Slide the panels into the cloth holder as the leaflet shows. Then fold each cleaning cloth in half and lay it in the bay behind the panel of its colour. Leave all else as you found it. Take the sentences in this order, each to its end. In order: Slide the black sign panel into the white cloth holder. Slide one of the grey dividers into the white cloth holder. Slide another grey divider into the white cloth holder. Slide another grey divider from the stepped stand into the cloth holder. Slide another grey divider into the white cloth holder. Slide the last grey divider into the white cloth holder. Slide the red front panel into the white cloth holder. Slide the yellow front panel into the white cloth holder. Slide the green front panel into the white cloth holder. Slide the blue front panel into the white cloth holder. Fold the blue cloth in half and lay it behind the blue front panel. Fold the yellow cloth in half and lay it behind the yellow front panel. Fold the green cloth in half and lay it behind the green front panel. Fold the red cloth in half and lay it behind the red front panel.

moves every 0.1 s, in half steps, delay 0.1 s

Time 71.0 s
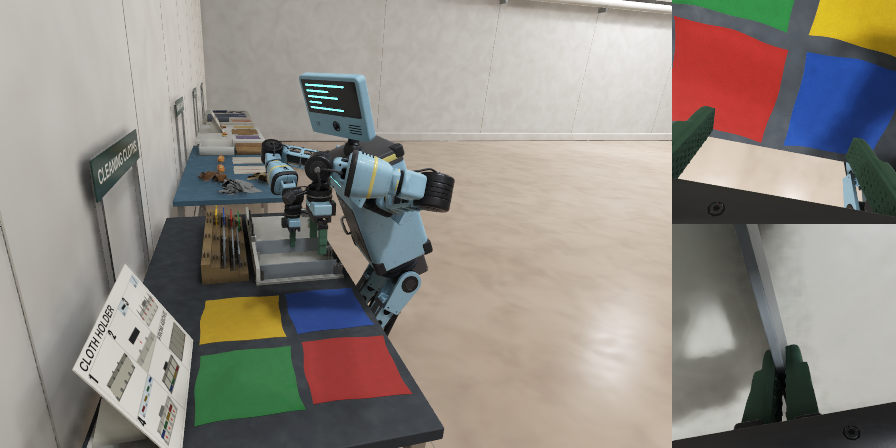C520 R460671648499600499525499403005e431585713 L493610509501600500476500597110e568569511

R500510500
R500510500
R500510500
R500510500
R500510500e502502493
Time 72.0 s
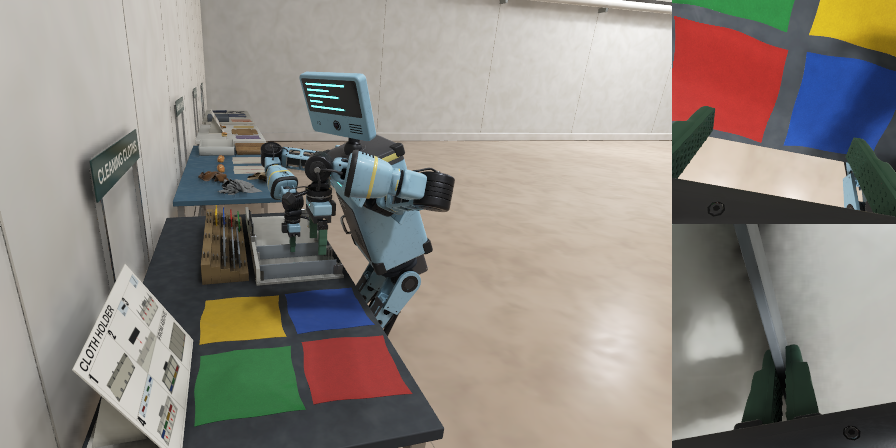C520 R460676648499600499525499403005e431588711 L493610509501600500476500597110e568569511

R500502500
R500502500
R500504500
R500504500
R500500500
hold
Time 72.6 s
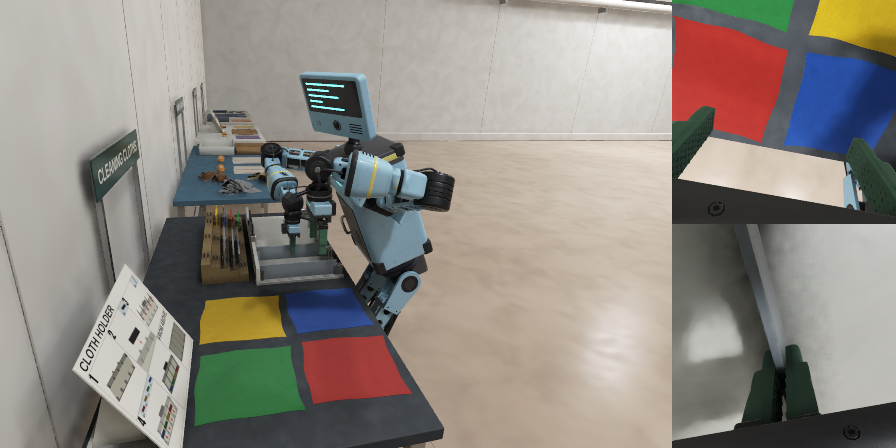C520 R460676648499600499525499403005e431588711 L493610509501600500476500597110e568569511

hold
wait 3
R500500500500500500513
hold
hold
hold
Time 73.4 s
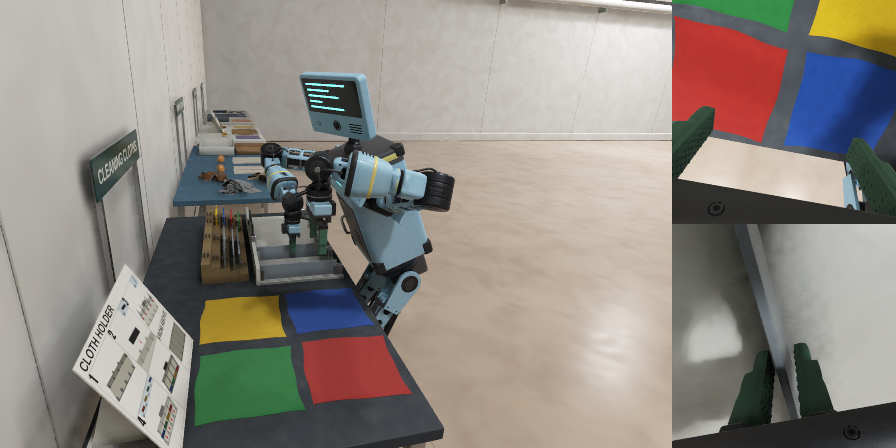C520 R460676648499600499525499403018e431588711 L493610509501600500476500597110e568569511

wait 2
R499488501
R499474501
R500454500
R501438499
R500428500
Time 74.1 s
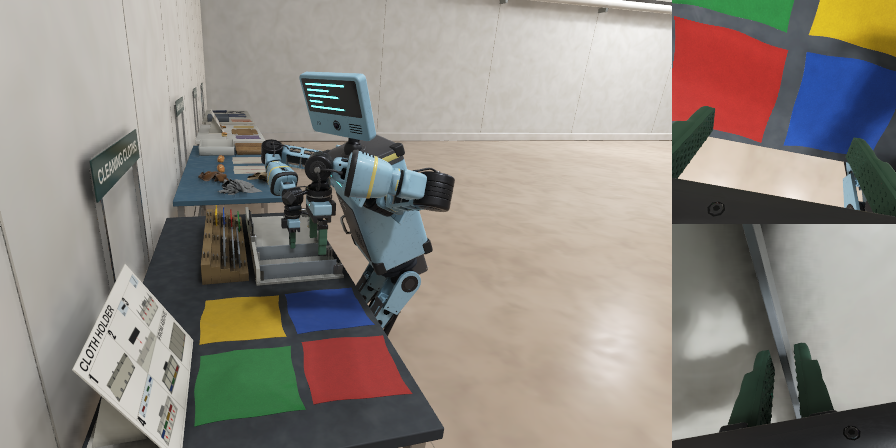C520 R460667648499600499525499403018e431583714 L493610509501600500476500597110e568569511

R499424499e512446516
R497422500
R493424498500496500500
R479434495500486500500
R465448492501476499500
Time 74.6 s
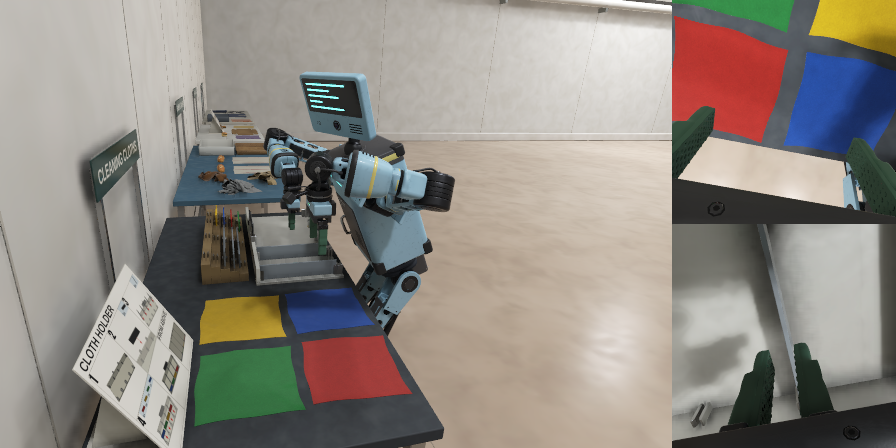C520 R457645648499600499532499405018e435571719 L493610509501600500476500597110e568569511

R455466490501470499500
R451484489500468500500
R451496489500468500500
R452502490501468501500
R452504490501468501500
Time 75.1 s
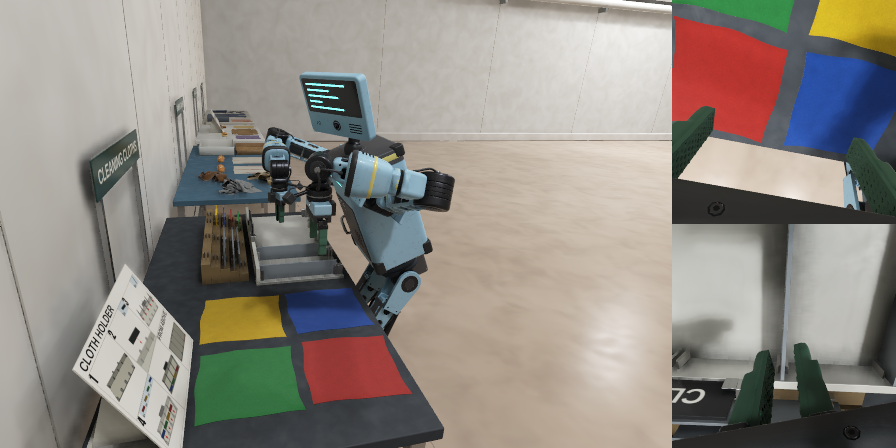C520 R445642645500600500556500417018e435572720 L493610509501600500476500597110e568569511

R451504489499468501500
R451504489499468501500e497508494
R451504492500466500500
R452504490500466500500
R452506490500468500500
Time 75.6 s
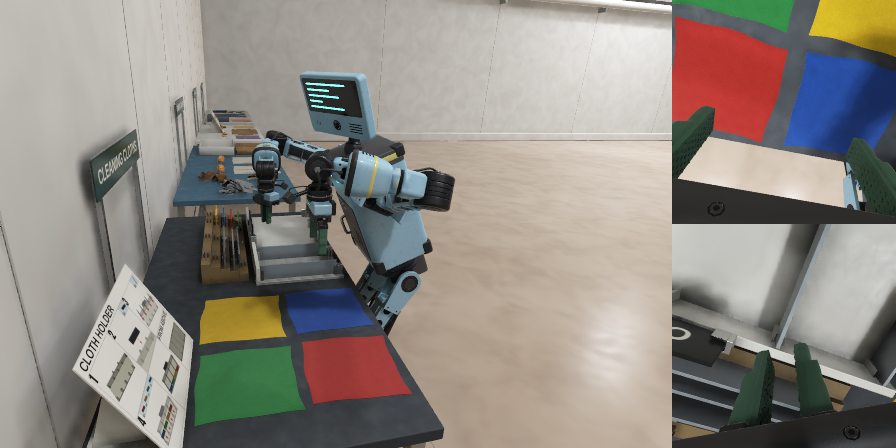C520 R431643643500600499581500441018e434576719 L493610509501600500476500597110e568569511

R451504489500468500500
R451504489500468500500
R452504490499468501500
R452504490499466501500
R451504489501466501500
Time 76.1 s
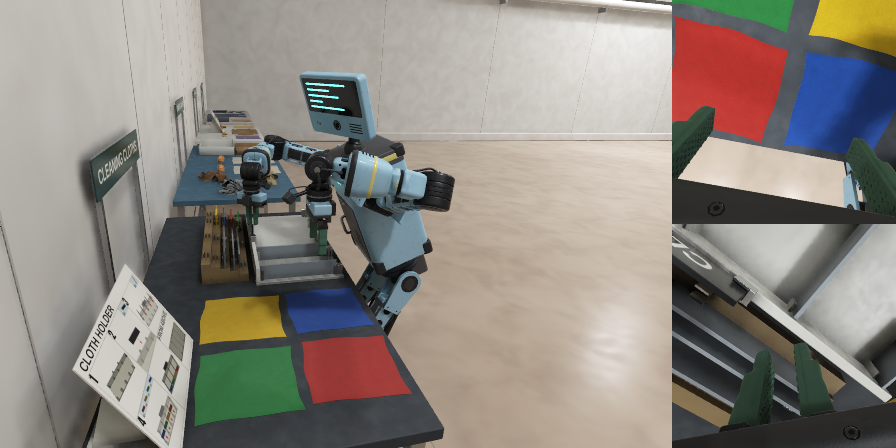C520 R418644640500600499594500466018e432580716 L493610509501600500476500597110e568569511

R451504489501468501500
R451504489500468500500
R452504490500468500500
R452504490499468501500
R451504489499468501500
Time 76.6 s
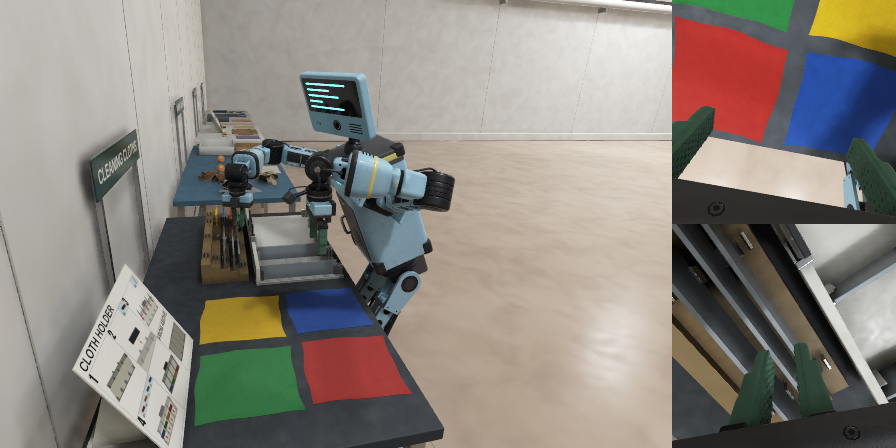C520 R405645637500600499600500496018e431584710 L493610509501600500476500597110e568569511

R451508489500468500500
R454516489500468500500
R459536492500472500500
R469556494500478503500
R482566495500488503500
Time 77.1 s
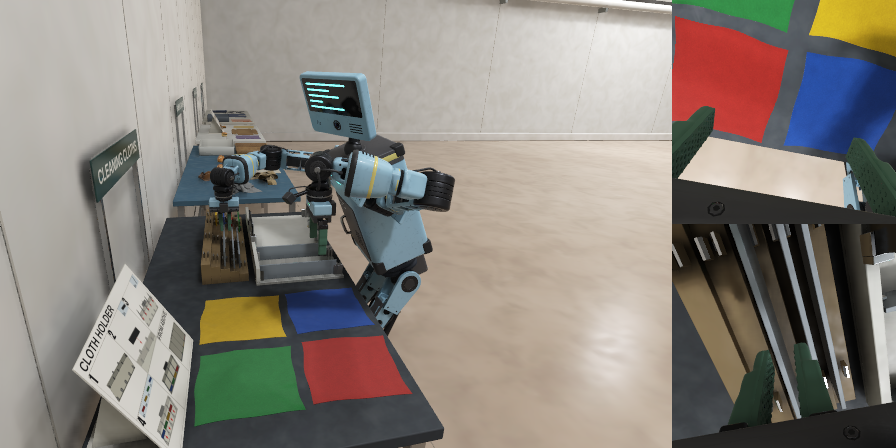C520 R393653635500600500597500523018e431590702 L493610509501600500476500597110e568569511

R493566498500496500500e499530490
R500552500e500518494
R501532501e500512500
R500514500
hold
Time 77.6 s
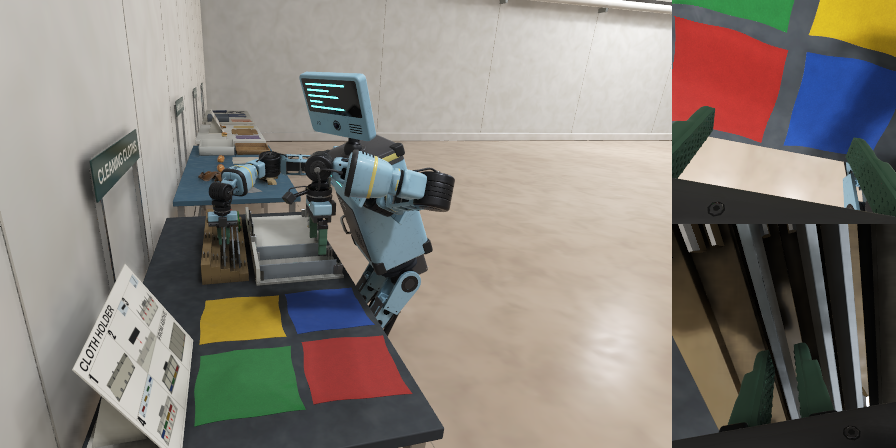C520 R392665635500600500597500525018e430596701 L493610509501600500476500597110e568569511

hold
hold
R500500500500500500482
hold
hold
hold
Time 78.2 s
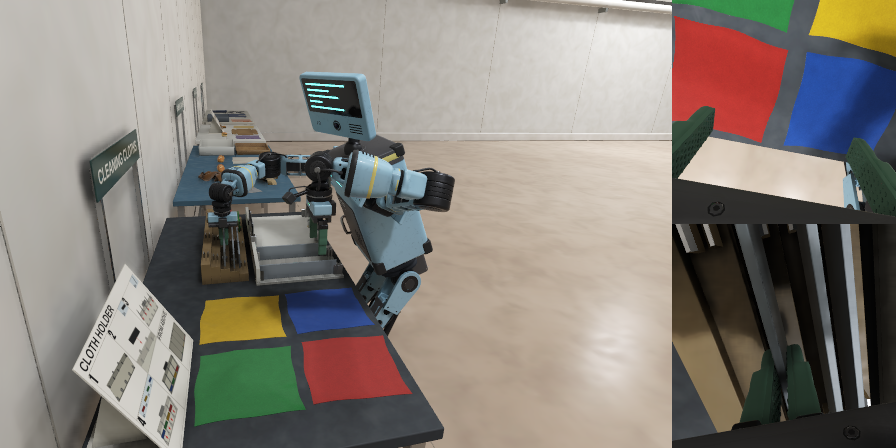C520 R392665635500600500597500525006e430596701 L493610509501600500476500597110e568569511

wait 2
R500488500
R500472500
R500446500
R501428501
R501416501500502500500
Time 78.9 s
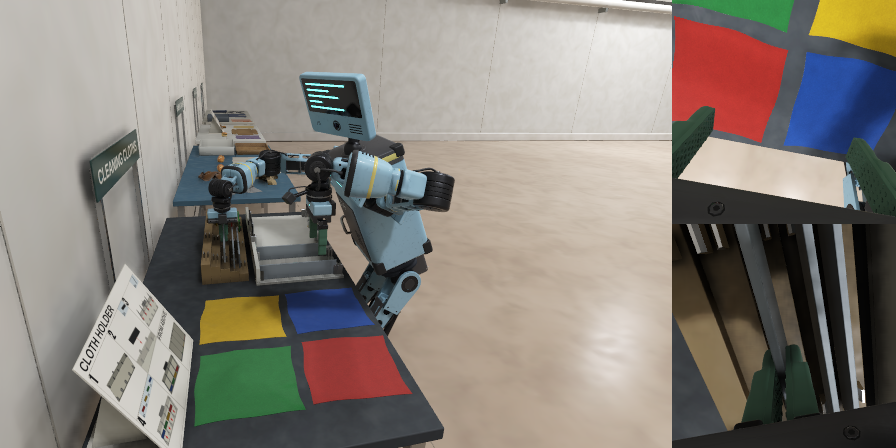C520 R392656635500600499597500525005e431590702 L492610509501600500476500597110e568569511

R506416506500504500500
R518430519500514500500
R533448532500526500500
R541470541500532500500
R543488542500532500500
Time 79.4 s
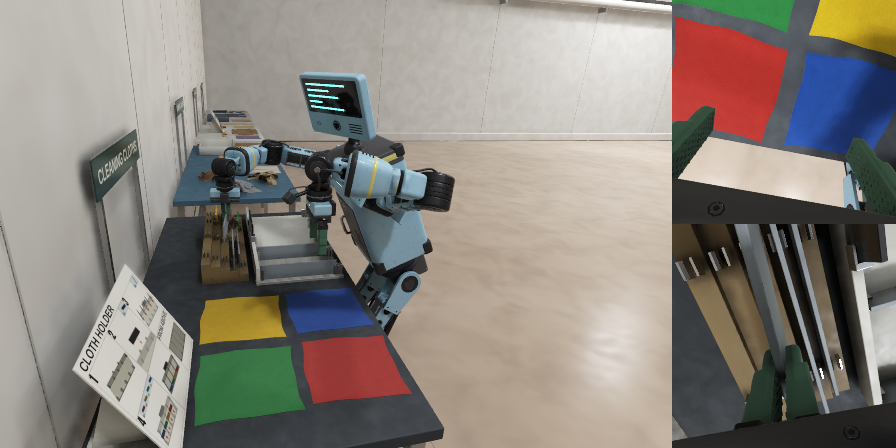C520 R399637641499600499600501508005e432581711 L493610509501600500476500597110e568569511

R543500542500532497500
R541500541500532497500
R541500541500532500500e511482550
R543500542500534500500e513486551
R543498542500534500500e513492548
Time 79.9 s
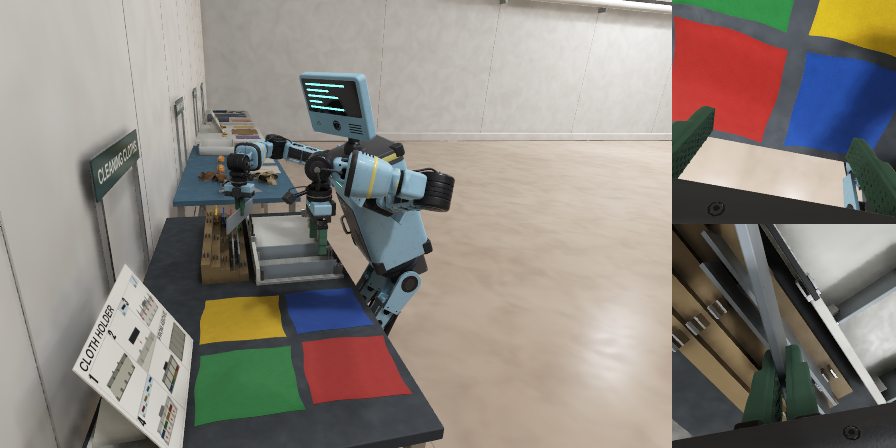C520 R409638651499600499598501480005e434578726 L492610509501600500476500597110e568569511

R543500542501532499500e514494550
R541498541501532499500e516490546
R543502542500532497500
R544498541500532500500
R544500541500532500500
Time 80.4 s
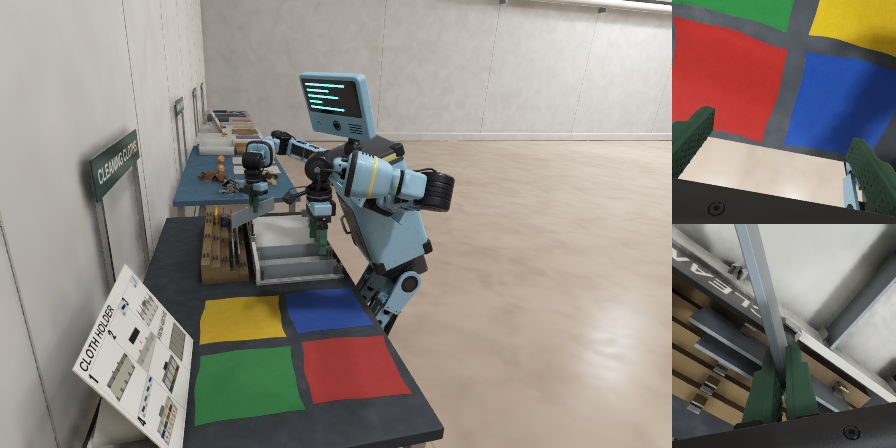C520 R421638663499600499587500451005e439576739 L493610509501600500476500597110e568569511

R541498541500532500500
R541498541500532500500
R543500542501532499500
R543500542500534497500
R543500542499534499500e529500542
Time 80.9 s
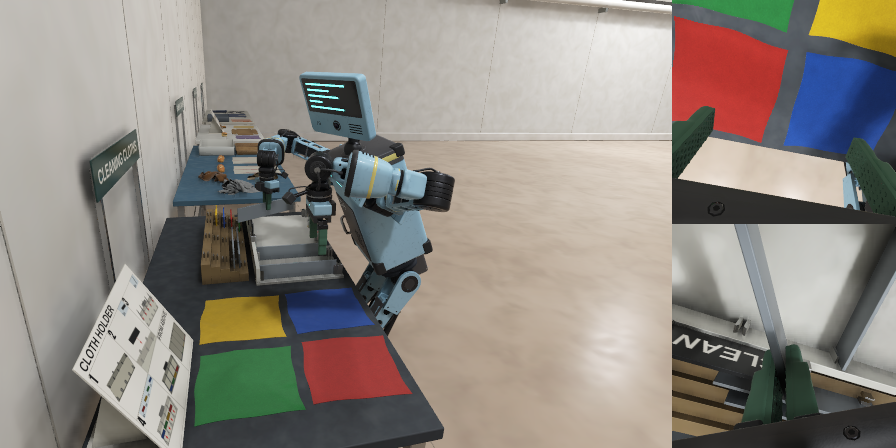C520 R433638674499600499568500426005e445577752 L493610509501600500476500597110e568569511

R543500542500532500500e530498543
R543498542500532500500e531502542
R541498541500532500500e532504539
R541508541501532499500e530512540
R539518538501530499500e529514539
